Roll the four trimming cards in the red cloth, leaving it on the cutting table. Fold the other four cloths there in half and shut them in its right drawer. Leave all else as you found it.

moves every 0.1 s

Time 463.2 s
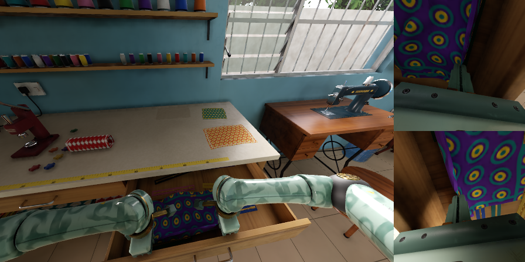C535 R518643294500600500482500598002e590581291 L458642283500600500518500402002e389579260 E490535

R501500499
hold
hold
R500500499500500500510 L500500500500500500508
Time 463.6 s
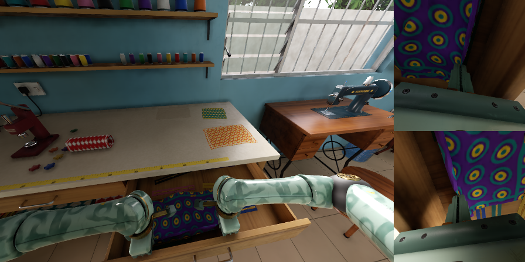C535 R518643294500600500482500598002e591582291 L458643283500600500518500402003e389579260 E490535

R500500499500500500508
hold
R500499500
R500499500500500500512 L500499499500500500512
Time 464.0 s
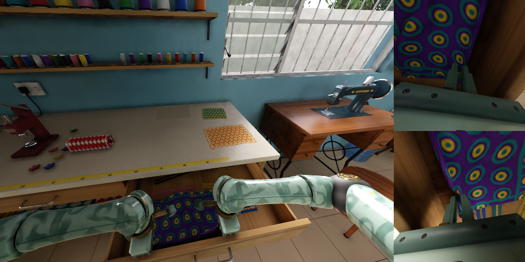C535 R518643294500600500482500598010e591582291 L458643283500600500518500402021e389579260 E490535

hold
hold
hold
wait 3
R500494500 L500495500
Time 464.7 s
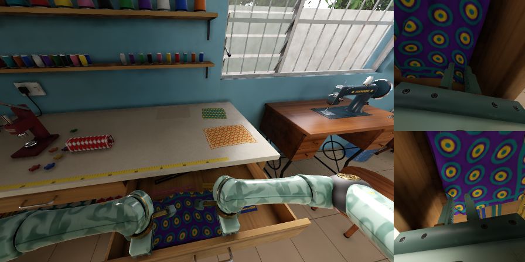C535 R518643294500600500482500598022e590582291 L458643283500600500518500402022e389579260 E490535

R500489499 L500489499
R500486499 L500486499e498495502
R500486499 L500486500
R500485501 L500485501
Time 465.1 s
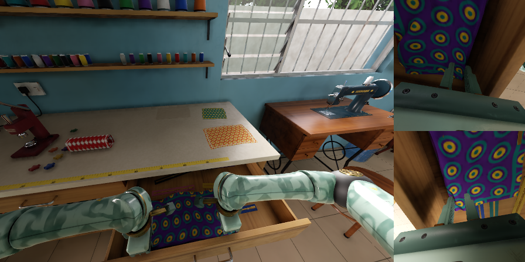C535 R519637294500600500482500598022e591578293 L458637283500600500519500402022e388576261 E490535

R500483501500500500505 L500483501500501500505
R499478502 L500478502
R499473503500500500504 L499473503499500500509
R499468505 L499468505
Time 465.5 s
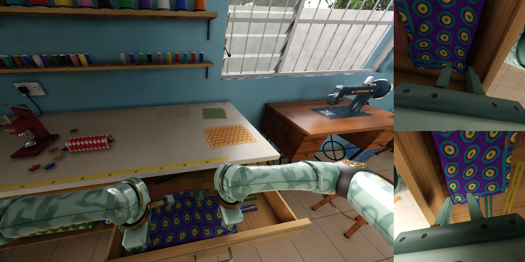C535 R518628295500600500482500598031e591572296 L457628284500600500518500402031e388570264 E490535

R499464506500501500504 L499464506500500500505
R499462506 L499462507
R499461506499500500505 L498462507500500500504
R498460507 L499461507
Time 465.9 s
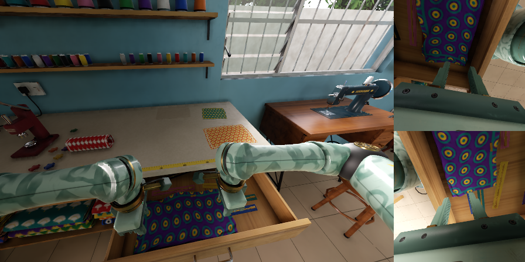C535 R518612298500600500482500598040e590560299 L457612287500600500518500402040e387558267 E490535

R498462507e496475506 L499462507
R499476504 L499476504
L500491501
hold
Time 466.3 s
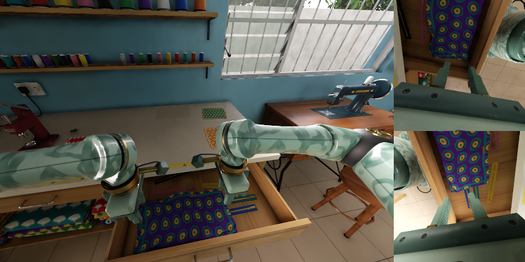C535 R517601300500600500482500598040e589553301 L456601289500600500518500402040e387549268 E490535

L500500500
hold
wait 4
B501500500
B503498500
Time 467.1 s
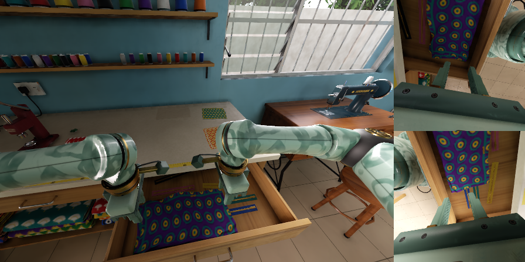C535 R517601300500600500482500598040e589553301 L456601289500600500518500402040e387549268 E490535

B507496500
B511495500
B514494499
R500500500 B517492499
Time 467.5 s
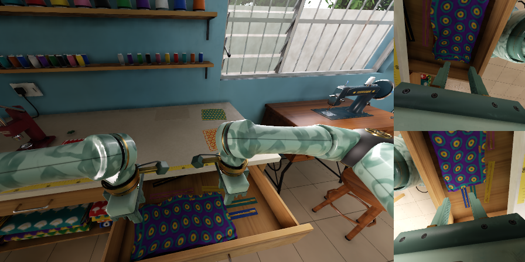C535 R517601300500600500482500598040e589553301 L456601289500600500518500402040e387549268 E490535

B519490499
B521490500
B521490500
B521490499
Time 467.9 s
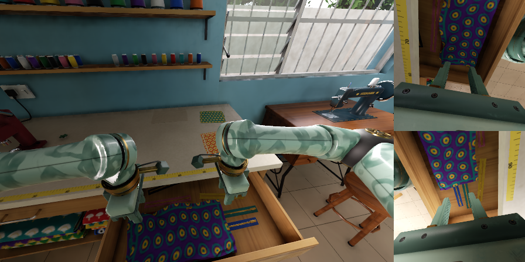C535 R517601300500600500482500598040e589553301 L456601289500600500518500402040e387549268 E490535

B520490499
B518491499
B516493500
B513494500
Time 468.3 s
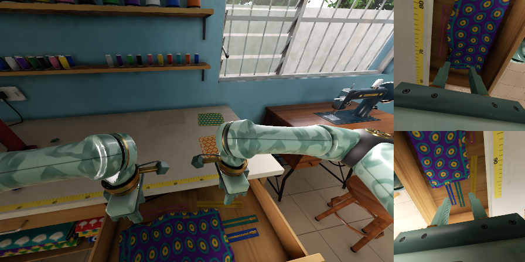C535 R517601300500600500482500598040e589553301 L456601289500600500518500402040e387549268 E490535

B509495500
B505497500
hold
hold
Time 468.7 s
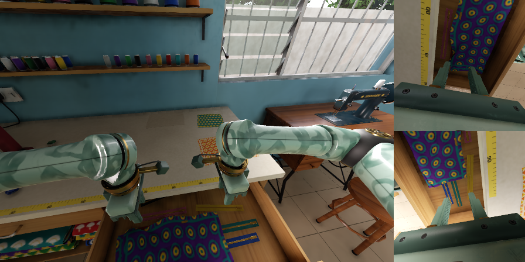C535 R517601300500600500482500598040e589553301 L456601289500600500518500402040e387549268 E490535

hold
hold
R503497507500507500500
R505494515500514500503
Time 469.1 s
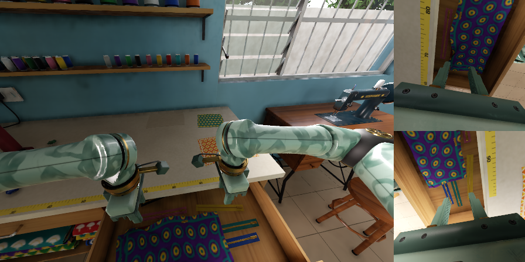C535 R517601300500600500483500599040e590553301 L456601289500600500518500402040e387549268 E490535

R507493518500517500500
R507493518500517500505
R506493517500517500500
R506493517500518500500
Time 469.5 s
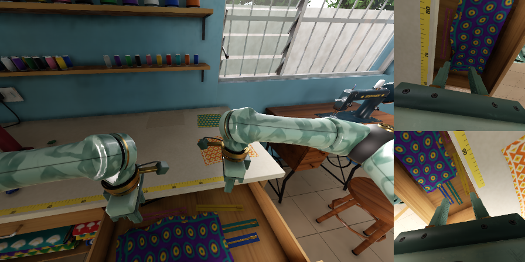C535 R520598309500600499512501599045e592549300 L456601289500600500518500402040e387549268 E490535

R507493518500518500500
R507493518501517500503
R506493517501516500500
R506493518500517500500
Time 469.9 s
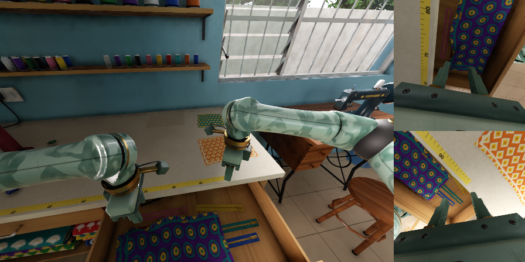C535 R523596317500600500537500593048e593546300 L456601289500600500518500402040e387549268 E490535

R506493517500517500500
R506493517501517500503
R506493518501517500500
R507493518500517500500
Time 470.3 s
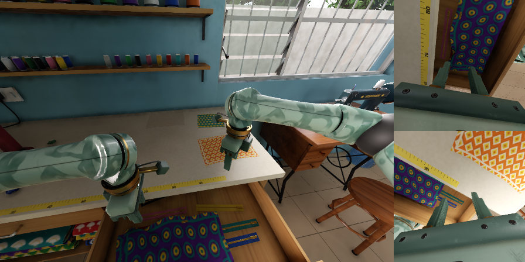C535 R526593325500600500560500580051e593543299 L456601289500600500518500402040e387549268 E490535

R507493517500517500500
R506493517500517500504
R506493517501516500500
R506493518501517500500
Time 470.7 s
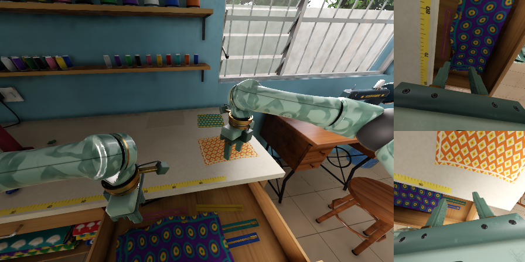C535 R529590333500600500579500562055e593540300 L456601289500600500518500402040e387549268 E490535

R506494518500517500500
R507493517500517500503
R507493517500517500500
R506493517501516500500
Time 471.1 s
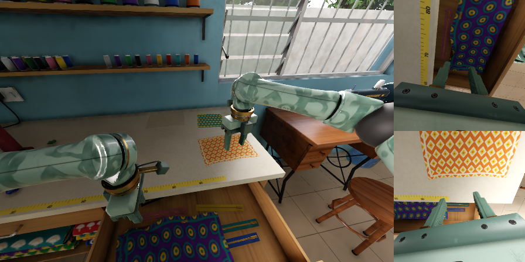C535 R531587341500600499592500539058e591537300 L456601289500600500518500402040e387549268 E490535

R506493518501516500500
R506493516500516500500
R504496510500510500500
hold
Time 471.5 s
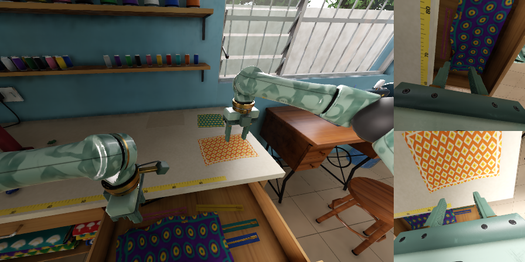C535 R534585348500600499598500519058e588535301 L456601289500600500518500402040e387549268 E490535

hold
R500499499
hold
hold
R500508509
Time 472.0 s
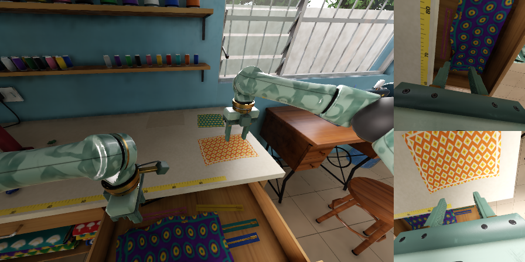C535 R534585348500600500598500519058e588535301 L456601289500600500518500402040e387549268 E490535

R499518519
R499522524
R499521523501499500500
R500521523
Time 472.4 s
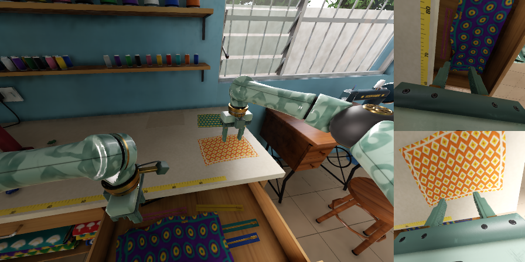C535 R533594357500600499598500520058e582540304 L456601289500600500518500402040e387549268 E490535

R500521523
R499522522
R499521519
R499521513
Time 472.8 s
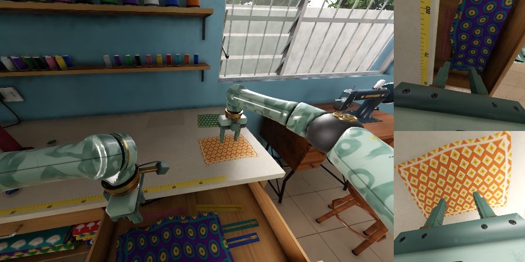C535 R533603367500600499598500520058e573546307 L456601289500600500518500402040e387549268 E490535

R499521509501499500500
R499520506
R500519504
R500511502
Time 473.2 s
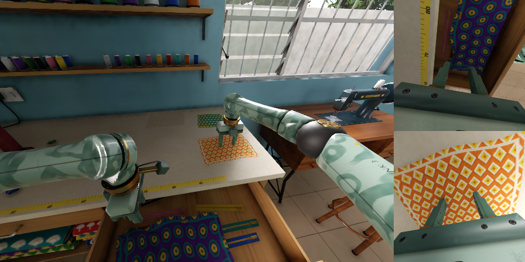C535 R532613370500600500598500521058e569552307 L456601289500600500518500402040e387549268 E490535

R500503500
hold
hold
hold
R500501500
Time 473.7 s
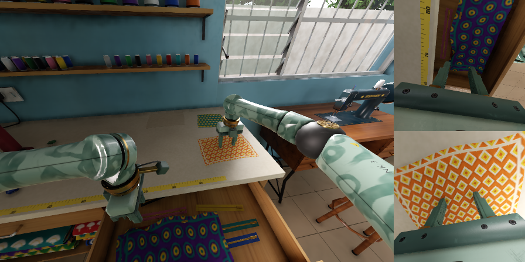C535 R532613370500600500598500521058e569552307 L456601289500600500518500402040e387549268 E490535

R500502500
R500502499
R500502499
R500503499
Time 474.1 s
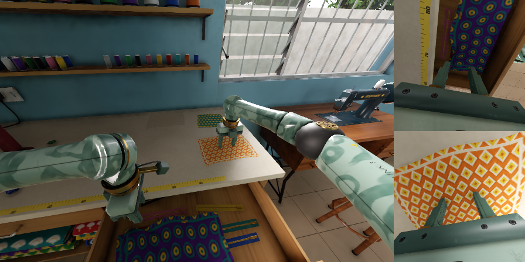C535 R533614370500600500598500521058e569553307 L456601289500600500518500402040e387549268 E490535

R500503500
R500504500
R500503499500500500495
hold
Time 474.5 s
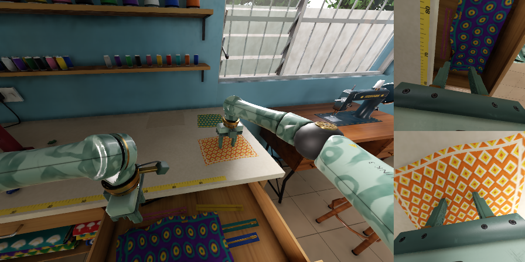C535 R532614370500600500598500521054e569553308 L456601289500600500518500402040e387550268 E490535

hold
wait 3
R500502500500500500495
hold
hold
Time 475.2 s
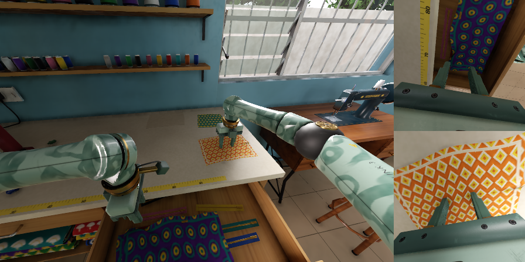C535 R532614370500600500598500521049e569553307 L456601289500600500518500402040e387549268 E490535

hold
R501503499
hold
hold
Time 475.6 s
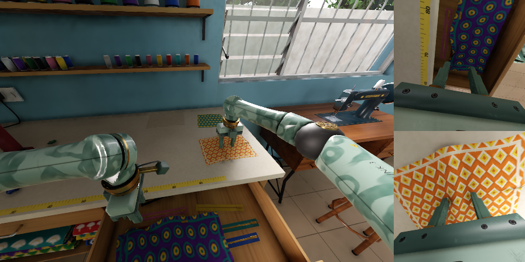C535 R532614370500600501598500521049e569553307 L456601289500600500518500402040e387549268 E490535

R500503500
hold
hold
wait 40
R501503499500500500495
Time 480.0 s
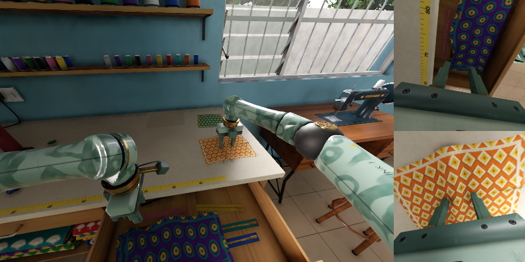C535 R532614370500600500598500521049e568553308 L456601289500600500518500402040e387549268 E490535

hold
R500503500
hold
hold
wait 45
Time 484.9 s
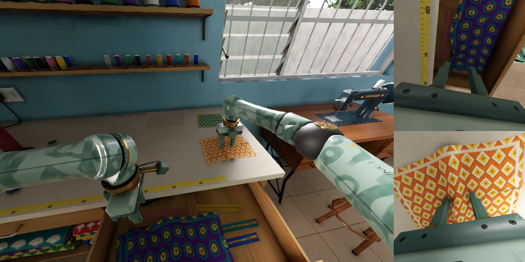C535 R532614370500600500598500521044e568553308 L456601289500600500518500402040e387549268 E490535

R500502499500500500495
hold
R501503500
hold
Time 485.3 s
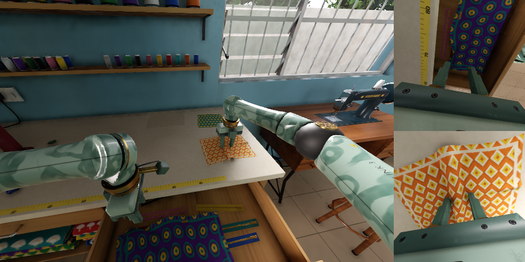C535 R532614370500600500598500521039e569553307 L456601289500600500518500402040e387549268 E490535

R501503500500500500495
hold
R500503499500500500495
hold
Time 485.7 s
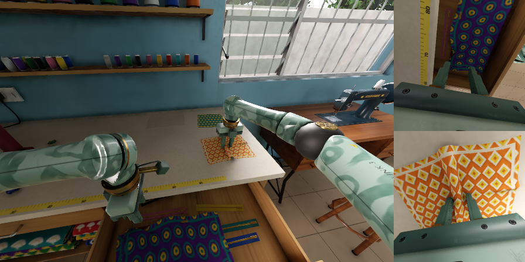C535 R532614370500600500598500521029e569553307 L456601289500600500518500402040e387549268 E490535

R500503500500500500495
hold
R500503499500500500495
hold
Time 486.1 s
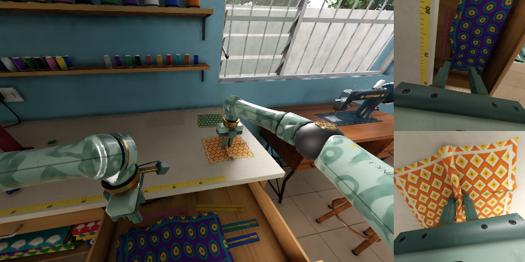C535 R532614370500600500598500521019e569553307 L456601289500600500518500402040e387549268 E490535

R501503500500500500495
hold
R500503499500500500496
hold
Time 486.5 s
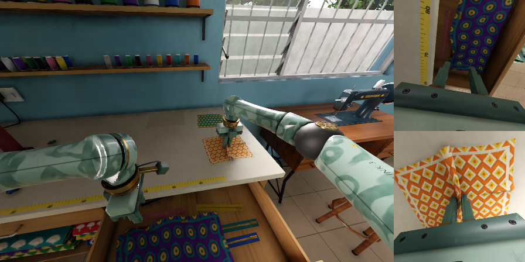C535 R532614370500600500598500521011e569553307 L456601289500600500518500402040e387549268 E490535

R500503499500500500497
hold
R501503500500500500497
hold
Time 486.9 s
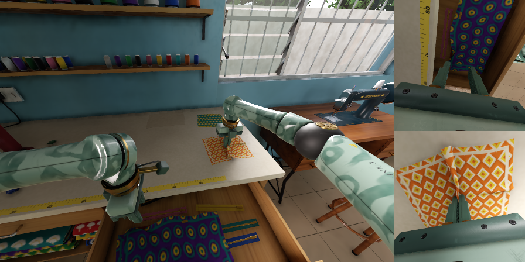C535 R532614370500600500598500521002e569553307 L456601289500600500518500402040e387549268 E490535

hold
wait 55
R501497500
R501493499
R500490499
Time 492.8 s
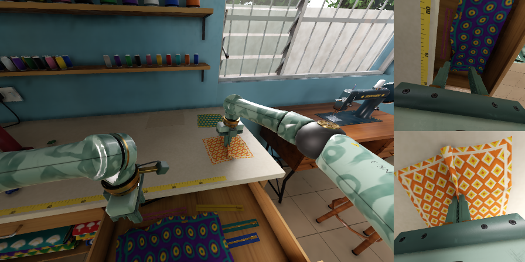C535 R533613370500600500598500521002e569552307 L456601289500600500518500402040e387549268 E490535

R500488499
R500486499
R500485499
R500485498
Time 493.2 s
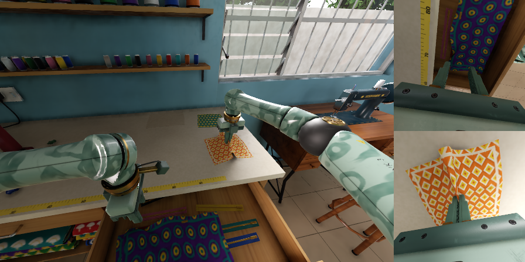C535 R533607370500600501598500521002e570550307 L456601289500600500518500402040e387549268 E490535

R500484498
R501483498
R501484498
R501484498
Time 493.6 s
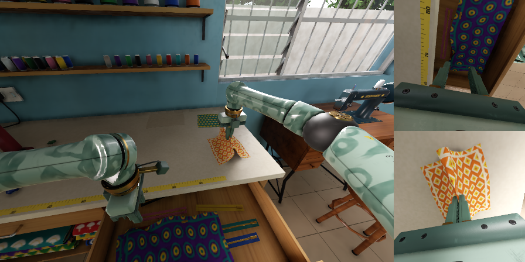C535 R533600369500600501598500521002e571546307 L456601289500600500518500402040e387549268 E490535

R500483498
R500483496
R500483494
R501482492
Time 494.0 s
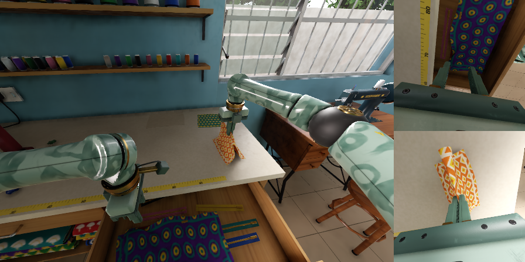C535 R533593367500600501598500521002e573542307 L456601289500600500518500402040e387549268 E490535

R501481490
R501481489
R500481489
R500481488
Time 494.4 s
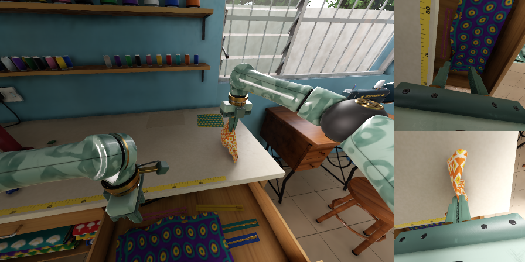C535 R533585363500600501598500521002e577538306 L456601289500600500518500402040e387549268 E490535

R501483489
R501489493
hold
hold
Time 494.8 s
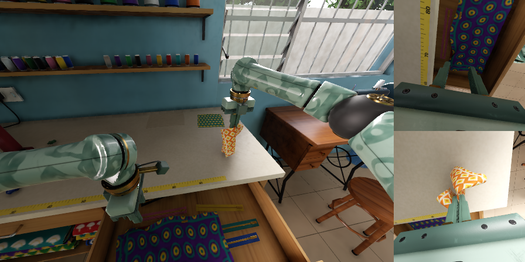C535 R533581361500600501598500520002e579535305 L456601289500600500518500402040e387549268 E490535

hold
hold
hold
hold
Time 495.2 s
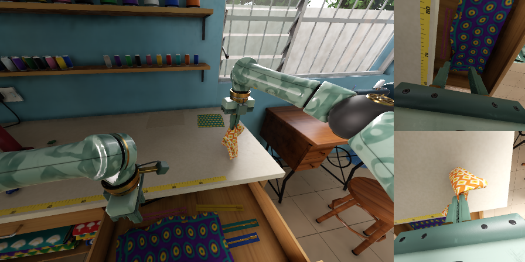C535 R533581361500600500598500521002e579535305 L456601289500600500518500402040e387549268 E490535

hold
hold
hold
hold
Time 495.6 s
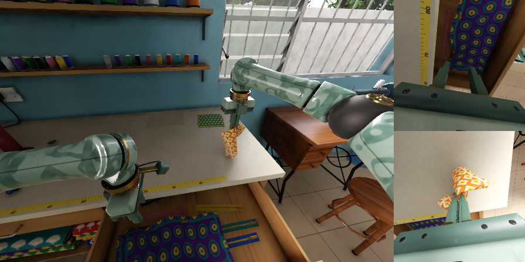C535 R533581361500600500598500521002e579535305 L456601289500600500518500402040e387549268 E490535

hold
hold
hold
hold
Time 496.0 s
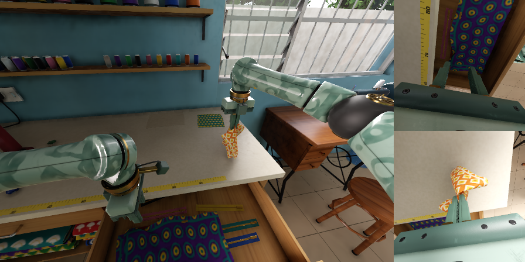C535 R533581361500600500598500521002e579535305 L456601289500600500518500402040e387549268 E490535

hold
hold
hold
hold
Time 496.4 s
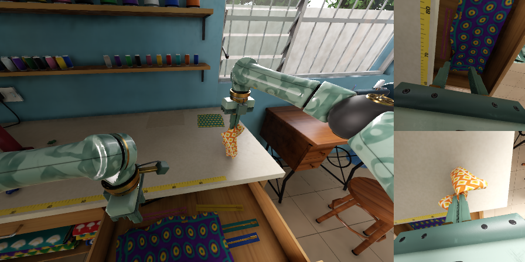C535 R533581361500600500598500521002e579535305 L456601289500600500518500402040e387549268 E490535

hold
hold
hold
hold
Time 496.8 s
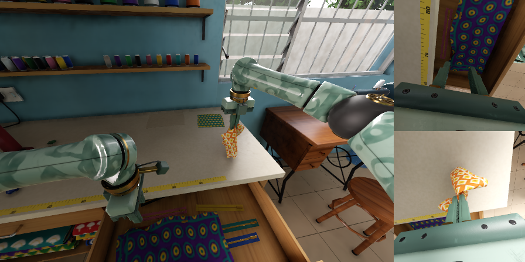C535 R533581361500600500598500521002e579535305 L456601289500600500518500402040e387549268 E490535

hold
hold
hold
hold
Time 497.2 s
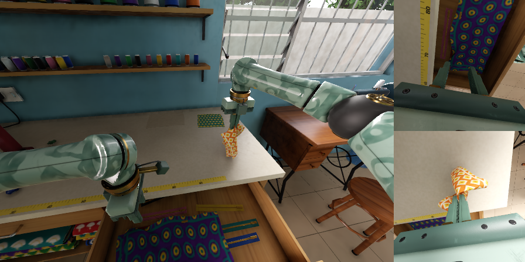C535 R533581361500600500598500521002e579535305 L456601289500600500518500402040e387549268 E490535

hold
hold
hold
hold
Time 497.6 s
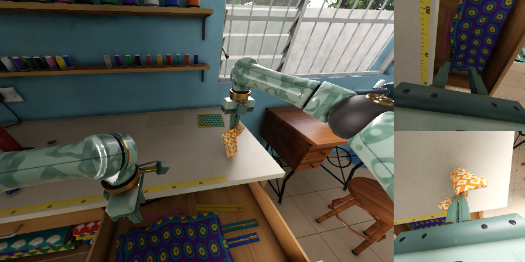C535 R533581361500600500598500521002e579535305 L456601289500600500518500402040e387549268 E490535

R488499498
R476499497
R471498496500501500500
R472498496
